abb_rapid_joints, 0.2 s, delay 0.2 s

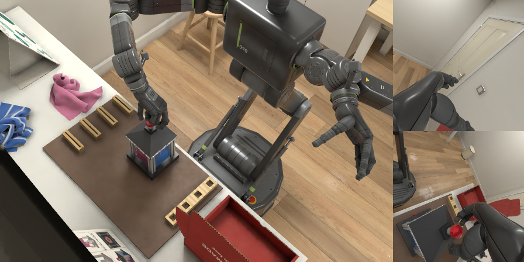R joints 90 38 -82 94 110 -70 -66, 469 -81 1047, 28 0 -96, -41 91 -12, 46, tips 15 16 124, 24 77 125, 6 77 125, -9 40 66, -21 39 60. L joints 22 99 23 136 46 -101 155, 366 460 1373, 98 12 -19, 12 -99 4, 96, tips 15 12 123, 21 -106 124, 4 -106 125, -13 -107 122, -28 -104 102. Torso joints 333. Base. Camera 969 537 2205, -42 -35 -84, -70 71 5
T_ROB_R: MoveAbsJ [90.1,37.8,-82.2,94.1,109.6,-70.4,-66.0], vmax, fine, tool0;
T_ROB_R: g_MoveTo 46.0;
T_ROB_R: Set_thumb [15.0,16.4,124.3];
T_ROB_R: Set_index [23.7,77.5,125.5];
T_ROB_R: Set_middle [5.9,77.4,125.3];
T_ROB_R: Set_ring [-9.5,39.9,66.4];
T_ROB_R: Set_little [-21.0,39.0,60.0];
T_ROB_L: MoveAbsJ [21.9,99.0,22.6,135.6,46.0,-101.2,154.6], vmax, fine, tool0;
T_ROB_L: g_MoveTo 96.0;
T_ROB_L: Set_thumb [15.0,12.0,123.1];
T_ROB_L: Set_index [21.1,-105.7,124.2];
T_ROB_L: Set_middle [4.0,-106.2,125.3];
T_ROB_L: Set_ring [-12.6,-106.9,121.5];
T_ROB_L: Set_little [-28.1,-104.4,102.2];
Set_torso [332.6];
Set_base [0.0,0.0,0.0];

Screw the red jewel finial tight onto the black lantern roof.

T_ROB_R: MoveAbsJ [94.4,23.2,-85.4,78.8,112.9,-98.3,-106.1], vmax, fine, tool0;
T_ROB_R: g_MoveTo 45.9;
T_ROB_R: Set_thumb [15.2,15.8,124.3];
T_ROB_R: Set_index [23.5,77.7,125.5];
T_ROB_R: Set_middle [5.9,77.5,125.3];
T_ROB_R: Set_ring [-9.5,39.9,66.5];
T_ROB_R: Set_little [-20.8,39.0,60.0];
T_ROB_L: MoveAbsJ [21.9,99.4,22.9,135.3,46.4,-101.1,154.6], vmax, fine, tool0;
Set_torso [330.2];
Set_base [0.0,0.1,0.0];
